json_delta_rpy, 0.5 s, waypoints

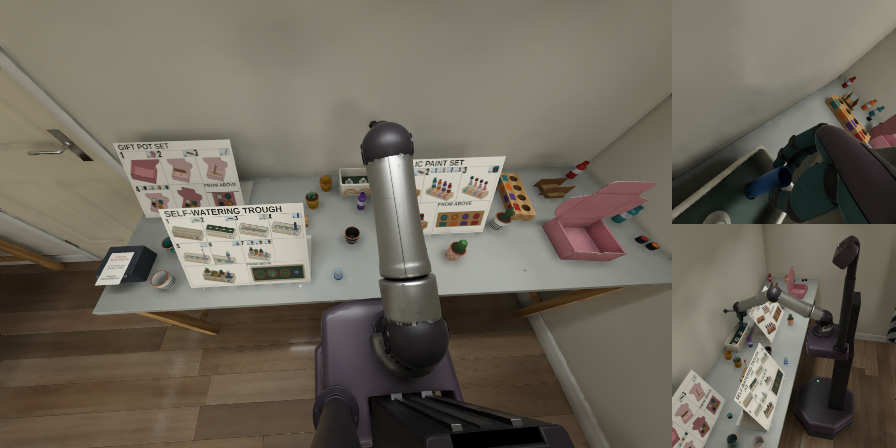R 718 -153 923, 0 -2 -100, 34 -94 2, 17, tips 15 31 124, 24 64 125, 6 62 125, -10 43 56, -22 42 51. Base. Camera 14 149 1588, 54 -4 -84, -6 -100 0

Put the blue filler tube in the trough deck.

{"arm": {"position": {"x": 0.2, "y": 1.0, "z": -15.9}, "grip": 0.03, "thumb": {"thumb_x": 1.2, "thumb_y": 7.3, "thumb_z": -1.9}, "index": {"index_x": -1.3, "index_y": -4.5, "index_z": -0.6}, "middle": {"middle_x": -0.1, "middle_y": -2.2, "middle_z": -1.3}, "ring": {"ring_x": -0.1, "ring_y": 0.3, "ring_z": -0.5}, "little": {"little_x": 0.6, "little_y": -0.8, "little_z": 0.3}}, "base": {"forward": -0.1, "left": 0.2, "turn_left": 0.0}}
